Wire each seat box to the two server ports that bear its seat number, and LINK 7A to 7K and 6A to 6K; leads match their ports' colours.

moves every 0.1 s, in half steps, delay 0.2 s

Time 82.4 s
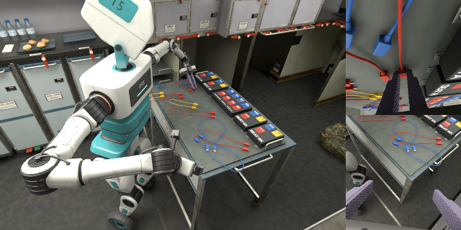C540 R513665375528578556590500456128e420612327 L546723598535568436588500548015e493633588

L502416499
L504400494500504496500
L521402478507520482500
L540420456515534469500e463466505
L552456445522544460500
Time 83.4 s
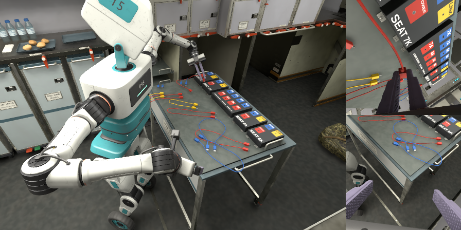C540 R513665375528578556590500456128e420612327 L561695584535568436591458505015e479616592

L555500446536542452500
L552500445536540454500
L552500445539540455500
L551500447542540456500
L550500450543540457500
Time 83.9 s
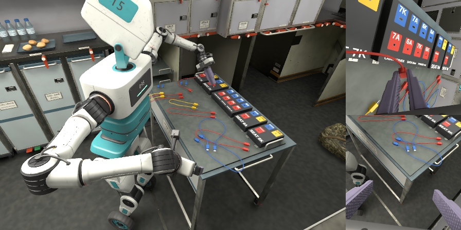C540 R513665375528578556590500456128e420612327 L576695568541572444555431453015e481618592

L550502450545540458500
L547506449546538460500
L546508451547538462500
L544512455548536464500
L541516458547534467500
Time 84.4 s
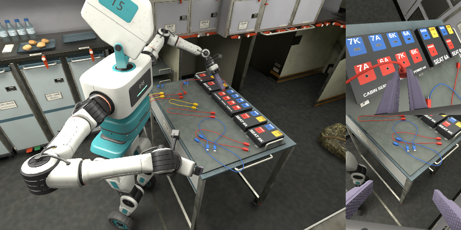C540 R513665375528578556590500456128e420612327 L590696554551575458503449414015e485620591

L535518465542530471500
L526522475536524478500
L514528487527516486500
L507532495514508492500
L500522500505504496500
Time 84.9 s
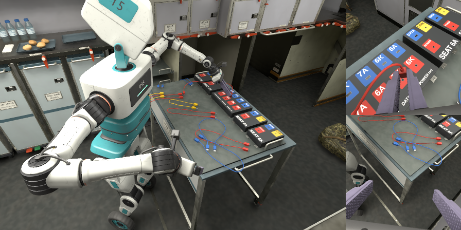C540 R513665375528578556590500456128e420612327 L600700543561574471466492406015e493626588

L498508501502502499500
hold
hold
hold
hold
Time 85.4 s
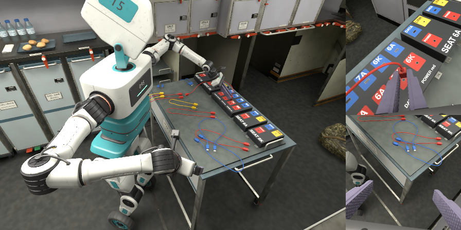C540 R513665375528578556590500456128e420612327 L601705542563573474461500408015e495627588

hold
hold
hold
hold
hold
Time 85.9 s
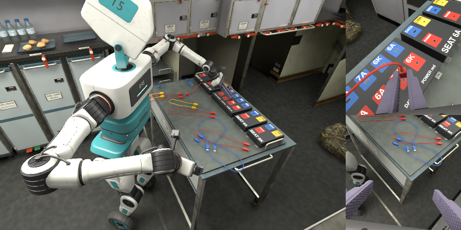C540 R513665375528578556590500456128e420612327 L601705542563573474461500408015e495627588

L502512504
L502524506499498498500
L502524504
L501516502
L500512500
L500512500
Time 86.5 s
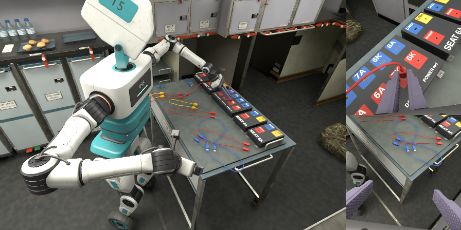C540 R513665375528578556590500456128e420612327 L601709543564572474462500407015e495628587

L498516501501500502500
L498524501502500504500
L496536502502500506500
L494550502501500508500
L493562503503500512500
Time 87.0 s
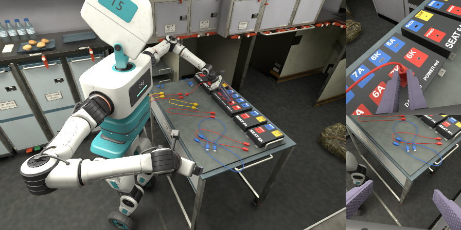C540 R513664375528578556590500456128e420612327 L601711543564572474462500407015e496630587

L491564504504500514500
L489566505505500515500
L489562505
L493544503506500513500
L494524502504500509500
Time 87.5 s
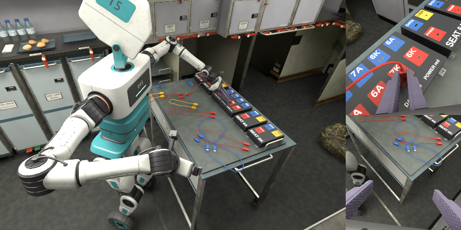C540 R512664374528577557590500456128e420612327 L602713543565571473462500408015e497631586

L498508501502500506500
L500496500503500501500
L500498500501500502500
L500502500501500502500
L498504501
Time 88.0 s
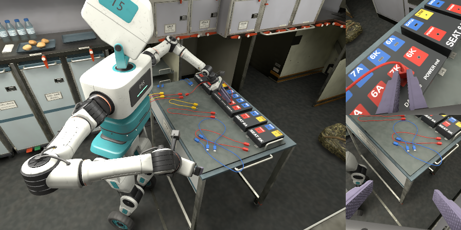C540 R513665375528578556590500456128e420612327 L602713543564572474462500407015e496630587

L498504501501500502500
hold
hold
L498504501501500502511
hold
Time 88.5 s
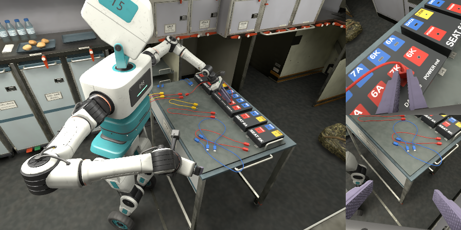C540 R513664375528578556590500456128e420612327 L602713543564573474462500408015e497630587

hold
hold
hold
hold
L498496501
L483478507
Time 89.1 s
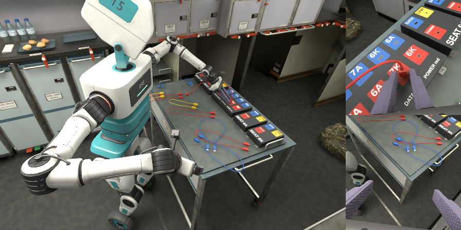C540 R513665375528578556590500456128e420612327 L601713543563573474462500408026e497630587

L470458515
L458438518499498507500e458460518
L454432520499496518500e456466515
L451444523501492532500e475480507
L448464525501486548500
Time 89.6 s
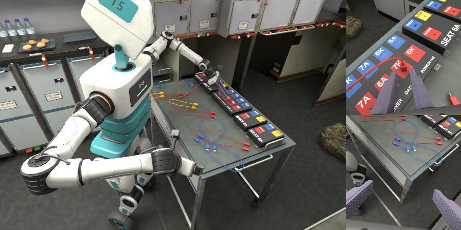C540 R513664375528578556590500456128e420612327 L594703546561575475464498407026e490624589

L437480532501480556500
L425488537501474558500
L411496545504466555500
L401498552505462550500
L395500554501458541500
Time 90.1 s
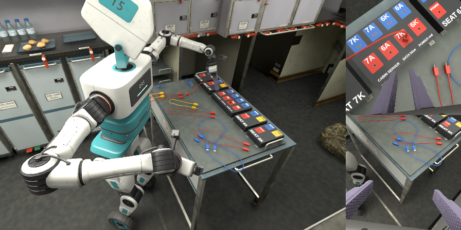C540 R513665375528578556590500456128e420612327 L576695555525595483485486402026e489622590

L395502554499456533500
L395504554495456535500
L397508554489458540500
L407520552487460549500
L415536546487464556500
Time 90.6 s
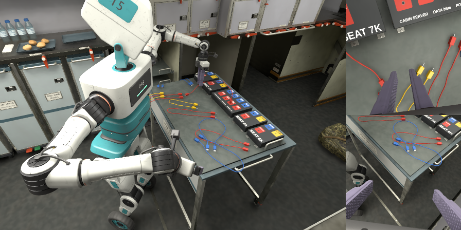C540 R513664375528578556590500456128e420612327 L548695570494599484530487406026e480614591

L436552532491474554500
L458562523493482549500
L479560511498490529500
L494548502500498511500
L500526500
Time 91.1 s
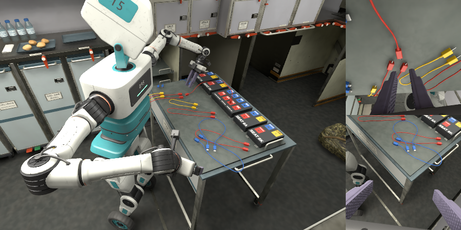C540 R513665375528578556590500456128e420612327 L530708579457584468558499419026e488621590

L500510500
hold
hold
L501516502500502500500
L502534504
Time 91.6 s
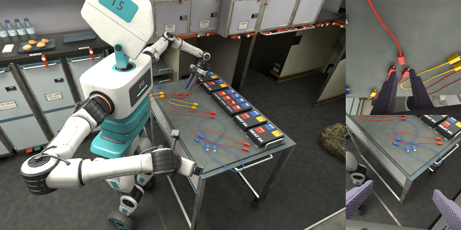C540 R513665375528578556590500456128e420612327 L529713579456584468558500419026e492625589

L503542501500502500500
L503540501
L500532500
L500522500
L500512500
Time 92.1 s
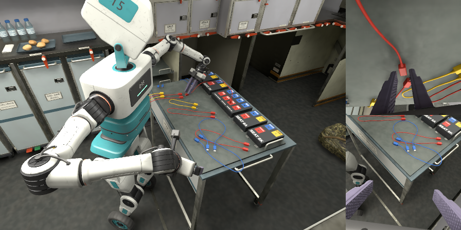C540 R513665375528578556590500456128e420612327 L530722580455584469557500418026e495629588

hold
hold
hold
L501500502500500500474
hold
hold
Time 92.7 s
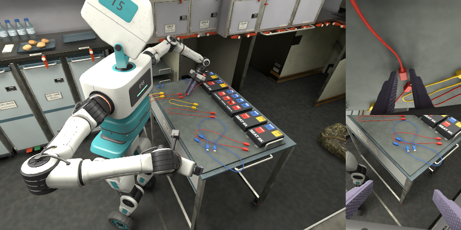C540 R513665375528578556590500456128e420612327 L529724580455584469557500418026e496630587

hold
L499494498
L499472498
L500444500
L501418502
